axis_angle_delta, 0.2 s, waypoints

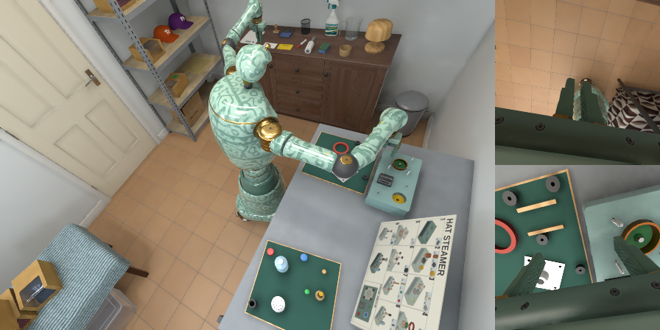R 525 -399 115, 0 -1 -100, 64 -77 1, 100. L 364 659 233, -1 0 -100, 62 -78 -1, 11. Base. Camera -110 -863 1072, 4 58 -81, 92 -34 -19

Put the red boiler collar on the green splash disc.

right position: -2.5 4.4 -0.7; rotation: 0.73 0.68 0.04 0.8; gripper: 10.3
left position: 0.0 0.0 0.0
base: 0.0 0.0 0.0
